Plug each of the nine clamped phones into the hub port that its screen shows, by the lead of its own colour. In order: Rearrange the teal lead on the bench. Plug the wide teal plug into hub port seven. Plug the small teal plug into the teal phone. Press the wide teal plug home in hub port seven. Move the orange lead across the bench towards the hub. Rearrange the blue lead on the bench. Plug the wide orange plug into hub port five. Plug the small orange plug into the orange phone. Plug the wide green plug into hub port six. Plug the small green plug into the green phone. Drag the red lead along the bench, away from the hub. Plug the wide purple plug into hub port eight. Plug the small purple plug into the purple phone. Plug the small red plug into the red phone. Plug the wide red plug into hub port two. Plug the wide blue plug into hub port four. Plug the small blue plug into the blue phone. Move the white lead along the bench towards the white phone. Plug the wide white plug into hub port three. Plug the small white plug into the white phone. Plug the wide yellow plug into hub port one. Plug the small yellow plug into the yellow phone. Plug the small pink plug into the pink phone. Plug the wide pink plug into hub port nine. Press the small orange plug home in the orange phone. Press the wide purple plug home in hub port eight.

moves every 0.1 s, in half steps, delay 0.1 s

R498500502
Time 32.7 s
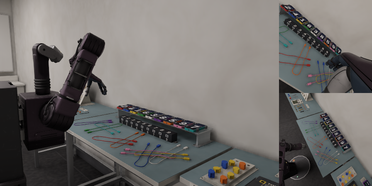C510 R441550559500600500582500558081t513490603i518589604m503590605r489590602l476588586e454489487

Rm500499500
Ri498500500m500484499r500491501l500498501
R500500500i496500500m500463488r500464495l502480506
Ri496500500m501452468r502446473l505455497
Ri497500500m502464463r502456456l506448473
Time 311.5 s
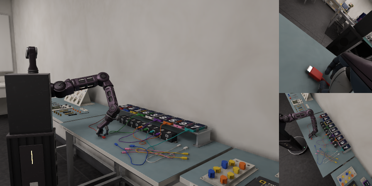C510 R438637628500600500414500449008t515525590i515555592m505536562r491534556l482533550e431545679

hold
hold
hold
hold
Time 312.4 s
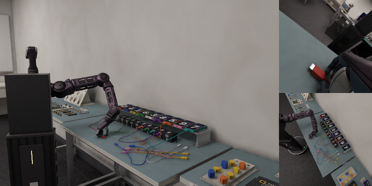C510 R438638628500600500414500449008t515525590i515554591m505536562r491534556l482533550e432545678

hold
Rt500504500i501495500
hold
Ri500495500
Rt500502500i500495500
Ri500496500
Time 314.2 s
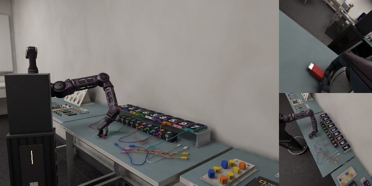C510 R438638628500600500414500449000t515532590i516544591m505536557r492534551l482533546e431545678

R498484500m500500498r500500498l500500498
R498472500
R498466502
R498466502i503487491m500501498r500501498l500501499
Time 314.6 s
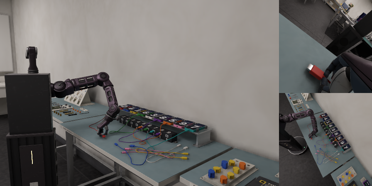C510 R438634628500600500414500449000t515532590i516544591m506536554r492534549l482533544e430542680

R496468501
R498478500
R498490500
hold
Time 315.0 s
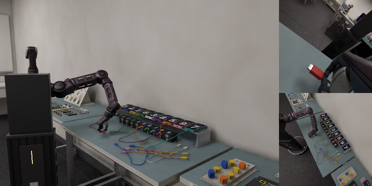C510 R438629628500600500414500449000t515532590i516544591m506537553r492535547l482534543e428540682

hold
R501474512500488500500
R503450525500474500500
R505452539500458500500
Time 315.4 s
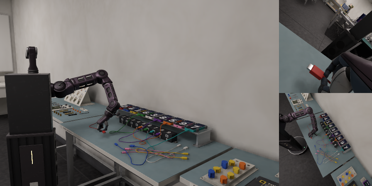C510 R439625630500600501417500444000t515532590i516544591m506537553r492535547l482534543e425536685

R508466547500446498500
R512476554500440498500
R512478554500440500500
R510480554498440500500
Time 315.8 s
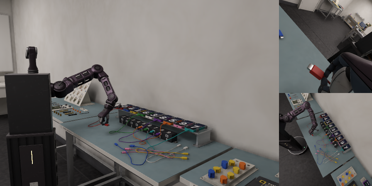C510 R441618640500600501445501416000t515532590i516544591m506537553r492535547l482534543e414528695

R510482554500440498500
R510488554500440498500
R512492552500440498500
R512498552500440498500
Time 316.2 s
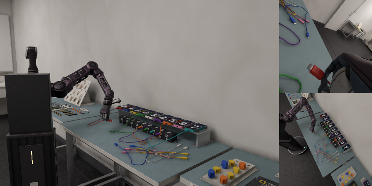C510 R443615652501600501487501401000t515532590i516544591m506537553r492535547l482534543e403524702

R513502554500440498500
R515510554500440498500
R523520559500442498500
R536534569500448498500
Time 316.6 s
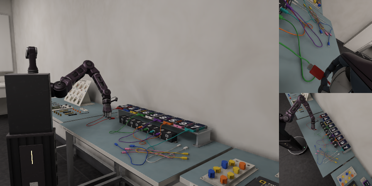C510 R447617663502600501532500405000t515532590i516544591m506537553r492535547l482534543e396524706

R549548577500456498500
R554550571500470500500
R551542559500480500500
R541528543502490498500
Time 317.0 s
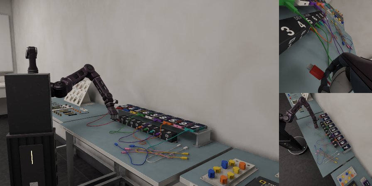C510 R457627679501600501557500418000t515532590i516544591m506537553r492535547l482534543e398535709

R531516530502496498500
R522510521
R515506512
R507502507
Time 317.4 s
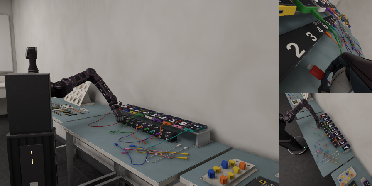C510 R464630685502600501560500420000t515532590i516544591m506537553r492535547l482534543e401539709

hold
hold
hold
hold
hold
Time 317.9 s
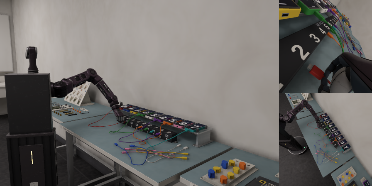C510 R464631686502600501560500420000t515532590i516544591m506537553r492535547l482534543e401539709

R499498496
hold
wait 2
R500498502502498498500
R499498506502496496500
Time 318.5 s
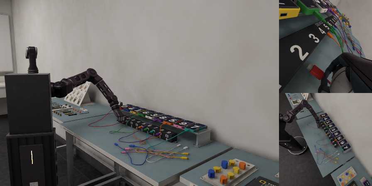C510 R465631686502600502560500420000t515532590i516544591m506537553r492535547l482534543e401539709

R501498506
R501498504
R504500502
R504500502
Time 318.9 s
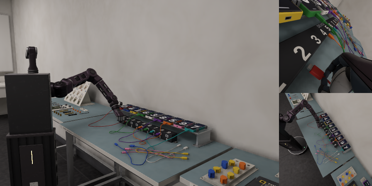C510 R465630687503600503561500421000t515532590i516544591m506537553r492535547l482534543e401539709

R504498502
R504498502
R504498502
R503498504
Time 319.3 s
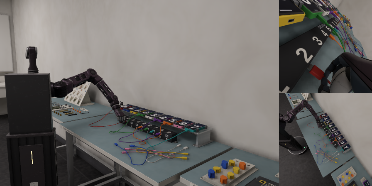C510 R466631688503600503561500421000t515532590i516544591m506537553r492535547l482534543e401539709

R505500507
R507500507
R507500509
R509502511
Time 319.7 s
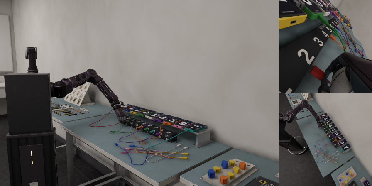C510 R467630688503600502561500421000t514532590i516544591m506537553r492535547l482534543e402540709

R508502513
R510500515
R510500517
R512500518
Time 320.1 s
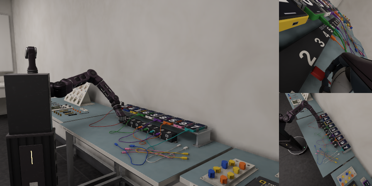C510 R468631689503600502561500421000t513532590i516545591m506537553r492535547l482534543e403541709

R510500517
hold
hold
R510498519
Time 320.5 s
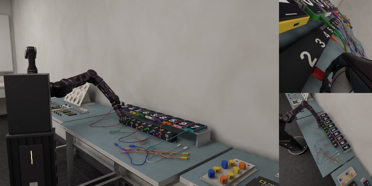C510 R468631689503600502561500421000t513533590i516545592m506537553r492535547l482534543e403542709

hold
R510498517
hold
R510500517
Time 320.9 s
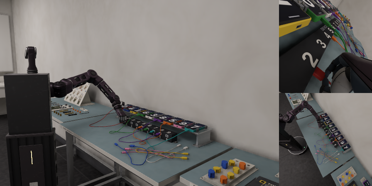C510 R469631690503600502561500420000t512533590i516545592m506537553r492535547l482534543e403542709

hold
hold
R501500508t504512493i503487492m500500501r500501500l500501500
R494500499t503504497i501496496m500500504r500500503l500500501
R494500499t502495500i500506499m500498507r500501505l501499505
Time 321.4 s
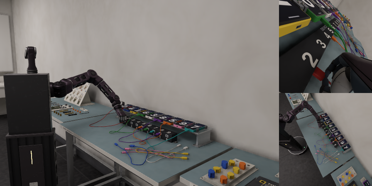C510 R468631690504600503561500421000t513533590i516545592m506537553r492535548l482535543e402541709

R496492500t501492501i499509500m500499508r500499506l500499504
R496460500t501491502i499509501
R496428500500494500500t501493501i499507501r500500502l500500501
R493428495500472500500t500497500i499502500r500500502l501499503
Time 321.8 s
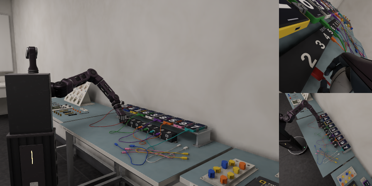C510 R468626690503600503562500421007t515525591i515554592m506536561r492534554l482534547e400534708

R491444493498448500500t500501500
R491466493496436500500l500500501
R493478493496432498500i500499500l500500501
R493486493498434498500
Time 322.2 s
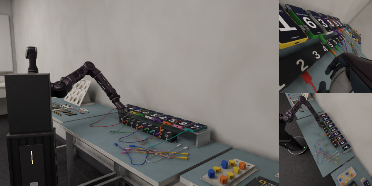C510 R467615689503600502587499451009t515524591i514555592m506536562r492534555l482533550e399522703

R491488493498434500500
R489490493498432500500e530470455
R491492493498432500500
R493492495498434500500
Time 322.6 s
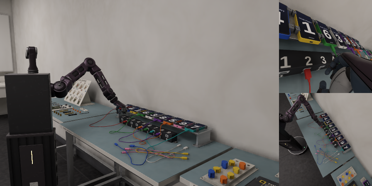C510 R465613687502600502600498499008t515525591i515555592m506536562r492534555l482533550e404515695

R491494495498432500500
R491494495498432500500
R491494495500434500500
R491494495500432500500e529506473
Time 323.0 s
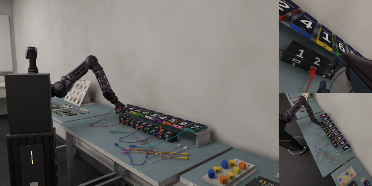C510 R464611686502600501588498547008t515525591i515555592m506536562r492534555l482533550e411513685

R491496495498432500500e520522498
R490496497498432502500e522526501
R490496497498432502500e526520489
R491496495498438502500e524516483
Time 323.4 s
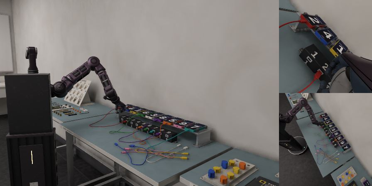C510 R462611685501600501554499584008t515525591i515555592m506536562r492534555l482533550e415516684

R491496495500442500500
R490496497500452500500
R492498499500462502500
R494498499500478500500
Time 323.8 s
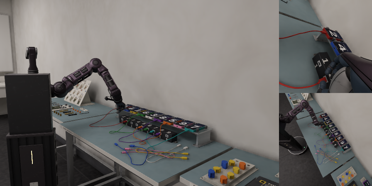C510 R460610684500600500517500599008t515525591i515555592m506536562r492534555l482533550e419519682

hold
R498498500500500500500
hold
hold
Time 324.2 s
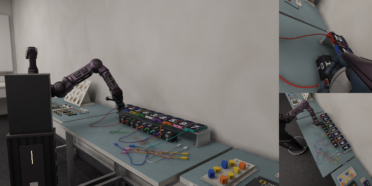C510 R460610684500600500511500599008t515525591i515555592m506536562r492534555l482533550e419519681

hold
hold
R498500502
hold
R498500502
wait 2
B499500499
B494497491
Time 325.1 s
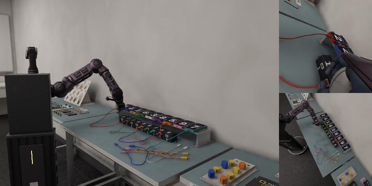C510 R460610684500600500511500599008t515525591i515555592m506536562r492534555l482533550e419520681

B484493477
B473489461
R503500490 B463486448
B456483438
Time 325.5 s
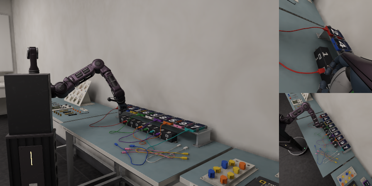C510 R471610667500600500519500598008t515525591i515555592m506536562r492534555l482533550e432520662

B451482431
B451482430
B452483432
B458485440
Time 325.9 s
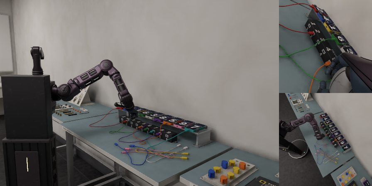C510 R490610618500600500539500592008t515525591i515555592m506536562r492534555l482533550e451519622

B467488452
B476491466
B488495483
hold
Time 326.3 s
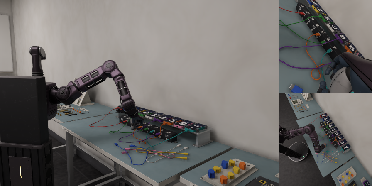C510 R496610585500600501550499586008t515525591i515555592m506536562r492534555l482533550e457519599

hold
hold
hold
hold
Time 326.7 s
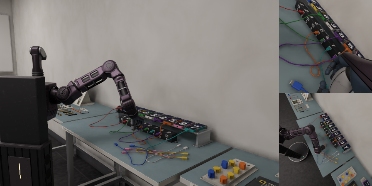C510 R496610586500600500550500586008t515525591i515555592m506536562r492534555l482533550e457519599

hold
hold
R498502502
R498524502500498500500
